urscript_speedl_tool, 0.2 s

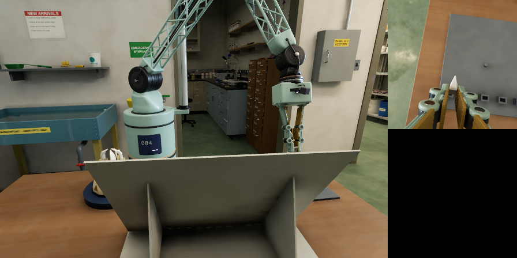R 378 312 765, 2 95 -30, -99 -1 -10, 13. Camera 399, -1 29 96, 100 2 0

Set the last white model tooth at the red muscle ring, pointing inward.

speedl(in_tool([0.050, 0.164, -0.052, -0.11, -0.05, -0.06]), a=5)
rq_move(255)
